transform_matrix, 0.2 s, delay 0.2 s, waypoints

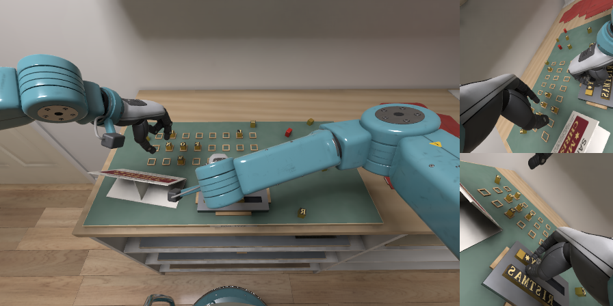R 413 29 46, 2 1 -100, 100 -2 2, 6, tips 15 30 125, 16 58 126, 7 44 64. L 456 166 168, 0 0 -100, -85 52 0, 19, tips 15 -23 125, 15 -70 126, 6 -44 74. Base. Head 0 52. Camera 143 0 519, 62 0 -78, 0 -100 0
right matrix: 0.021 1.000 0.016 0.413 1.000 -0.021 0.009 0.029 0.009 0.016 -1.000 0.046; gripper: 0.006; thumb: 0.015 0.030 0.125; index: 0.016 0.058 0.126; middle: 0.007 0.044 0.064
left matrix: -0.522 -0.853 0.002 0.456 -0.853 0.522 -0.004 0.166 0.002 -0.004 -1.000 0.168; gripper: 0.019; thumb: 0.015 -0.023 0.125; index: 0.015 -0.070 0.126; middle: 0.006 -0.044 0.074
base: 0.000 0.000 0.000
head: -0.002 0.900

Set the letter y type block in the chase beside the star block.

right matrix: 0.020 1.000 0.014 0.413 1.000 -0.020 0.008 0.029 0.009 0.014 -1.000 0.045; gripper: 0.005; thumb: 0.015 0.029 0.125; index: 0.016 0.059 0.126
left matrix: -0.513 -0.858 0.003 0.456 -0.858 0.513 -0.004 0.166 0.002 -0.004 -1.000 0.168; index: 0.015 -0.070 0.125; middle: 0.006 -0.043 0.073
head: -0.005 0.900
